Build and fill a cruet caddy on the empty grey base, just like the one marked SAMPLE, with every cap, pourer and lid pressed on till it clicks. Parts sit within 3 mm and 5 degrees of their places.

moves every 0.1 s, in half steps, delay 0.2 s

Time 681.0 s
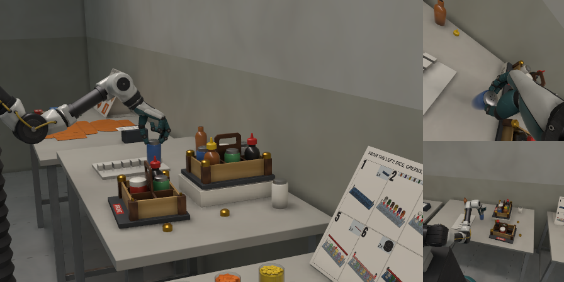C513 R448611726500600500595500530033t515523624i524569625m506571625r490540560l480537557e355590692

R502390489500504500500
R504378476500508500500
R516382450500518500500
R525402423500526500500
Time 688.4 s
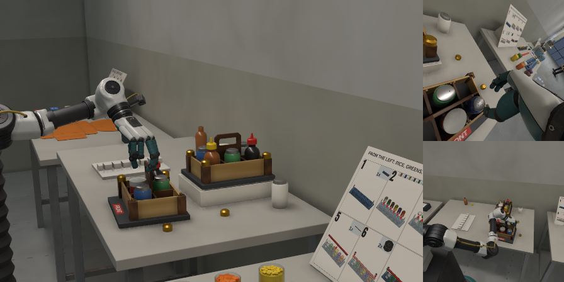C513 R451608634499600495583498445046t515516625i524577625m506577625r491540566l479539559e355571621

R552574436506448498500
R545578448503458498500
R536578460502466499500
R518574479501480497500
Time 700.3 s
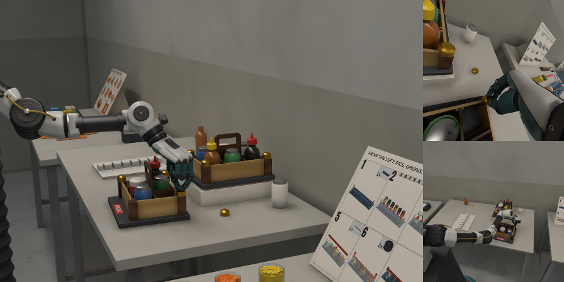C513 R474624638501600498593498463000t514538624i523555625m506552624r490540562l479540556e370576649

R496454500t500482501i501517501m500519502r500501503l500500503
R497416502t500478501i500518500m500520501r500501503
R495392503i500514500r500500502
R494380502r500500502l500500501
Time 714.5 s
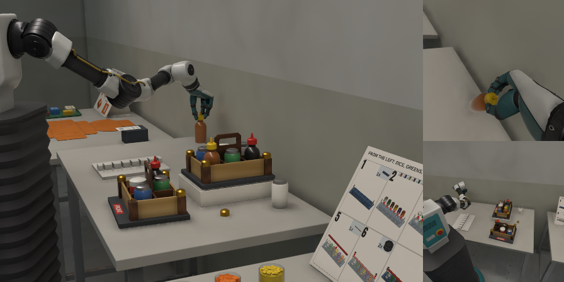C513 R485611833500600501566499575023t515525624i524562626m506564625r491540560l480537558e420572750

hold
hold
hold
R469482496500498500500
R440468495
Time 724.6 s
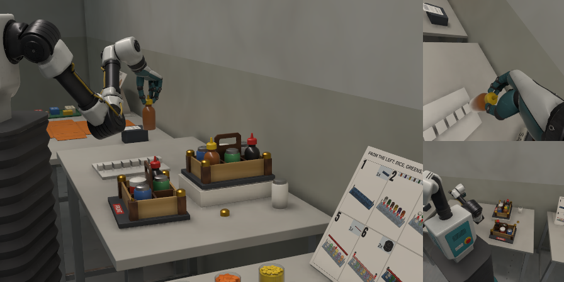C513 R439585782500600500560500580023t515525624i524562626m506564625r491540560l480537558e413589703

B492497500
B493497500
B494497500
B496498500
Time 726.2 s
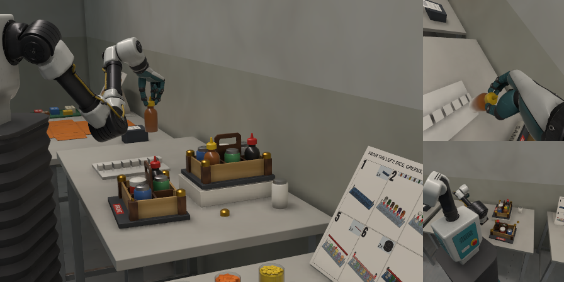C513 R442585772500600500560500580023t515525624i524562626m506564625r491540560l480537558e415590693

B491496500
B491496500
B491496500
B492496500
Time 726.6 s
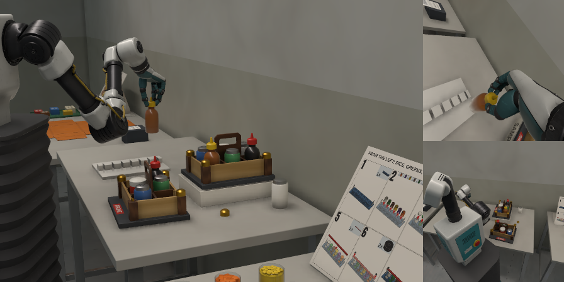C513 R443585768500600500560500580023t515525624i524562626m506564625r491540560l480537558e417589689

B492497500
B493498500
B495498500
B496498500
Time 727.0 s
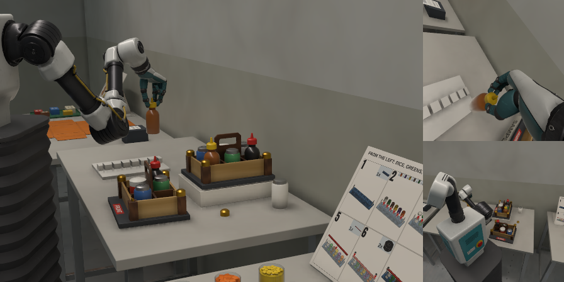C513 R444585764500600500560500580023t515525624i524562626m506564625r491540560l480537558e417590686

hold
hold
B499499500
B498499500
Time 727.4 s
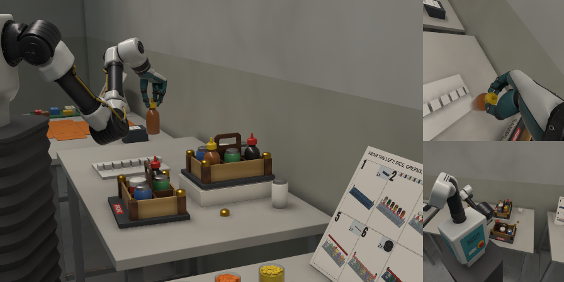C513 R444585763500600500560500580023t515525624i524562626m506564625r491540560l480537558e418590685

B497499500
B495498499
B494497500
B493497500
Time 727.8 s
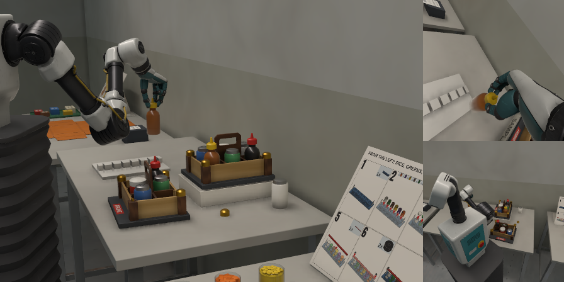C513 R445586762500600500560500580023t515525624i524562626m506564625r491540560l480537558e419590683

B492497500
B492496500
B491496500
B491496500
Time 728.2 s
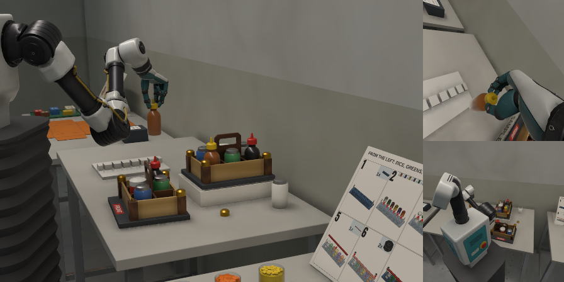C513 R446585758500600500560500580023t515525624i524562626m506564625r491540560l480537558e420590679

B491496500
B491496500
B491496500
B492497500
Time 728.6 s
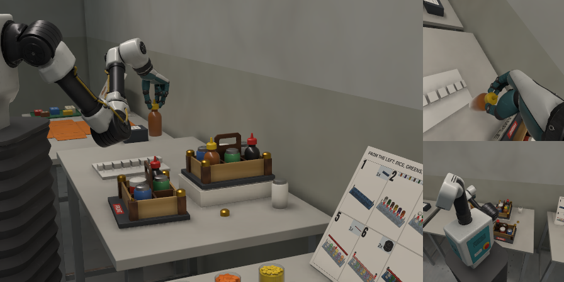C513 R447585754500600500560500580023t515525624i524562626m506564625r491540560l480537558e421589675

B492497500
B493497500
B495498500
B497499500
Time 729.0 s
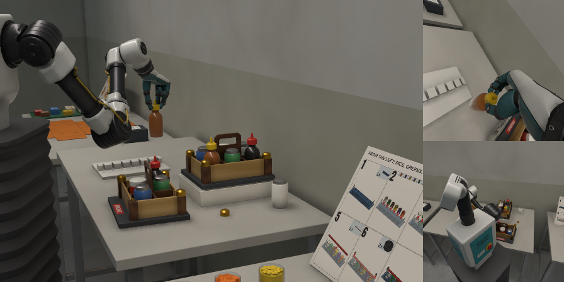C513 R448585750500600500560500580023t515525624i524562626m506564625r491540560l480537558e422590672

B498499500
hold
B499499500
B498499500
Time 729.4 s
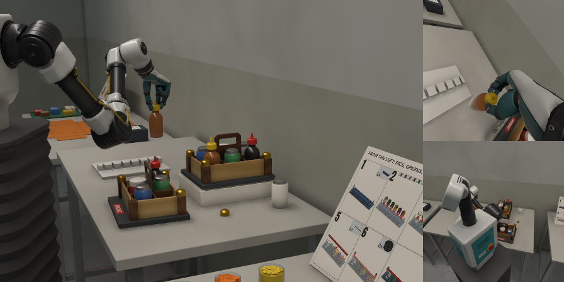C513 R448585749500600500560500580023t515525624i524562626m506564625r491540560l480537558e422590671

B496499500
B495498500
B494497500
B493497500
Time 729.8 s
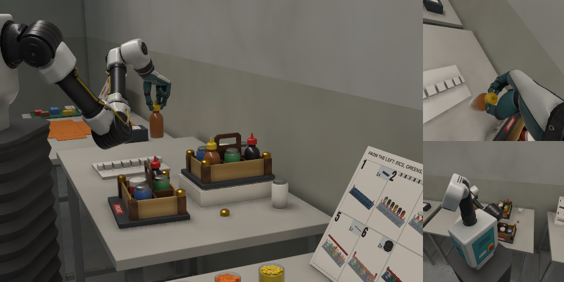C513 R449585748500600500560500580023t515525624i524562626m506564625r491540560l480537558e423590669

B493497500
B492497500
B491496500
B490496500
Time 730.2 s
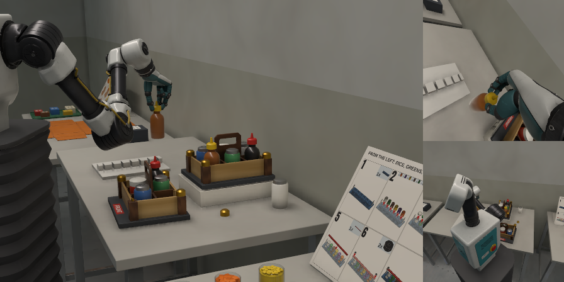C513 R450586744500600500560500580023t515525624i524562626m506564625r491540560l480537558e423589666

B491496500
B491496500
B491496500
B492497500
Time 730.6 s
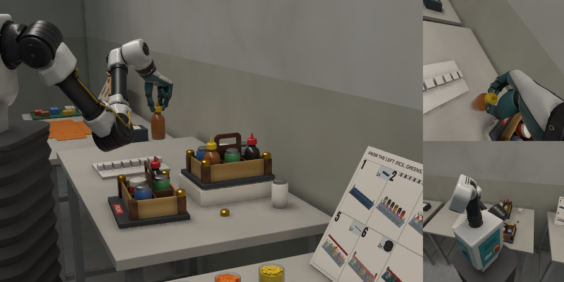C513 R451585740500600500560500580023t515525624i524562626m506564625r491540560l480537558e425589661

B493497500
B494497500
B495498500
B496498499
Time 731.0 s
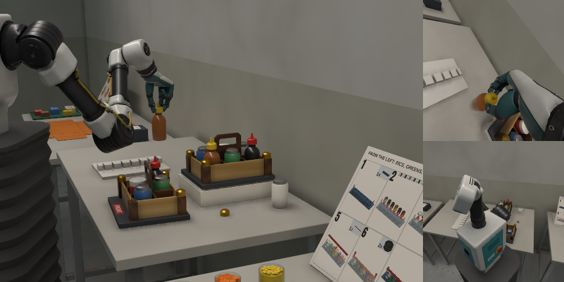C513 R452585737500600500560500580023t515525624i524562626m506564625r491540560l480537558e426590658

hold
B499500500
B499500501
B498499500
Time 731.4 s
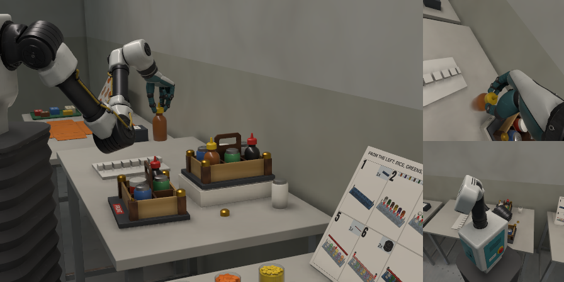C513 R453585735500600500560500580023t515525624i524562626m506564625r491540560l480537558e426590657

B496498500
B495498500
B494498500
B493497500
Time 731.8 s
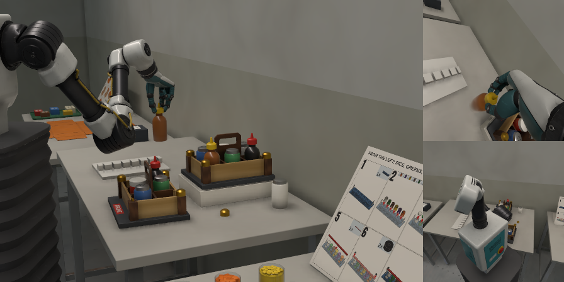C513 R453586734500600500560500580023t515525624i524562626m506564625r491540560l480537558e427589655

B492496500
B492496500
B491496500
B491496500
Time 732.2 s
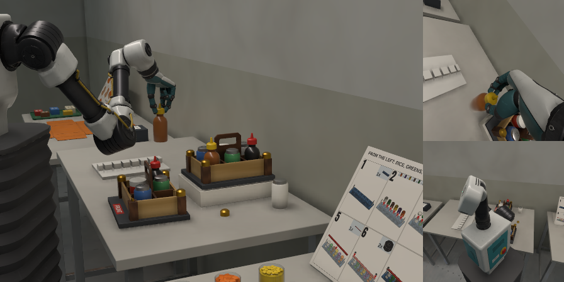C513 R454585730500600500560500580023t515525624i524562626m506564625r491540560l480537558e428589652

B491496500
B491496500
B491497500
B492497500
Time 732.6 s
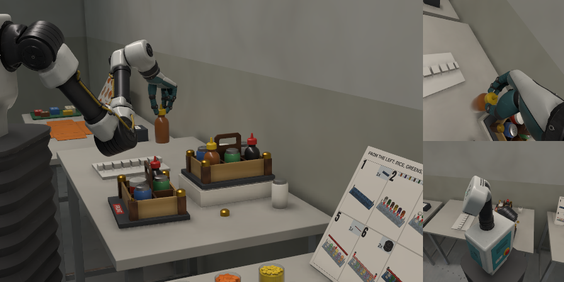C513 R455585726500600500560500580023t515525624i524562626m506564625r491540560l480537558e429590648

B493497500
B494497500
B495498500
hold
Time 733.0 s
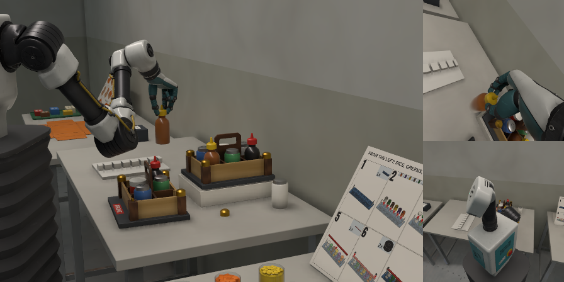C513 R456585723500600500560500580023t515525624i524562626m506564625r491540560l480537558e430590644

B499499500
hold
B499500500
B498500500
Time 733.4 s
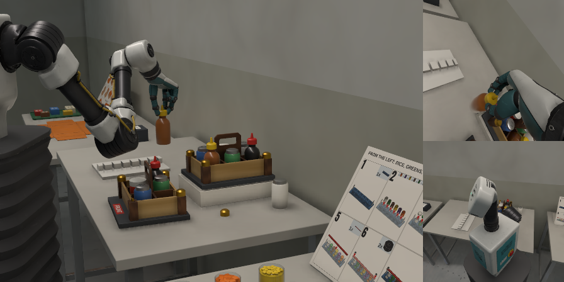C513 R456585722500600500560500580023t515525624i524562626m506564625r491540560l480537558e430590643

B497499500
B496498500
B495498500
B494497500
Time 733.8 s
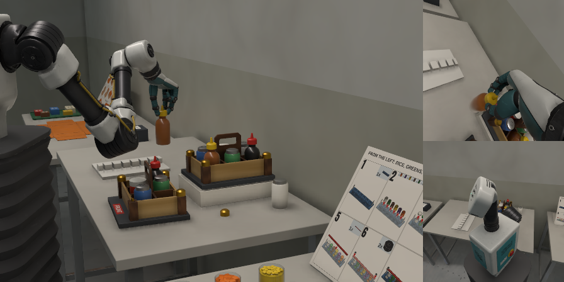C513 R457585721500600500560500580023t515525624i524562626m506564625r491540560l480537558e430589642

B493497500
B492497500
B492497500
B491496500
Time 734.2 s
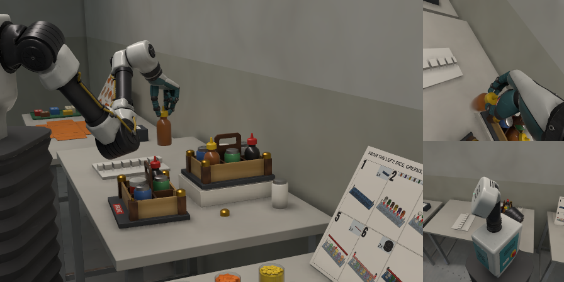C513 R458586718500600500560500580023t515525624i524562626m506564625r491540560l480537558e431589639

B490495500
B489495500
B488495500
B488495500
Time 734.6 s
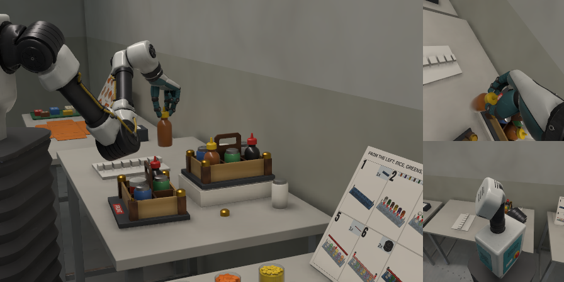C513 R459585713500600500560500580023t515525624i524562626m506564625r491540560l480537558e433589635

B487495500
B486494499
B486494499
B486494500
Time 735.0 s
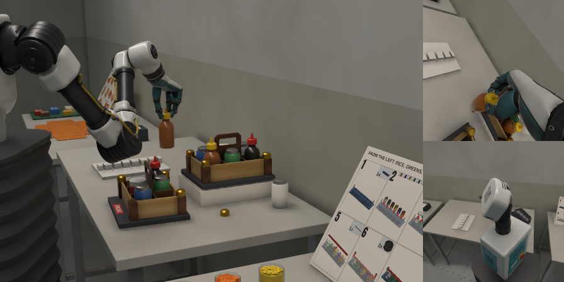C513 R461585707500600500560500580023t515525624i524562626m506564625r491540560l480537558e434590628

B486493500
B485493500
B484494500
B484494500
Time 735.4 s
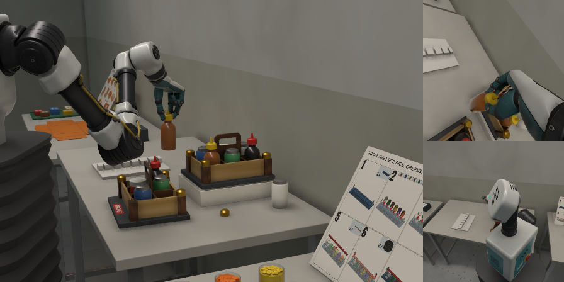C513 R463586700500600500560500580023t515525624i524562626m506564625r491540560l480537558e436589622

B485493500
B484493500
B484493500
B484493500
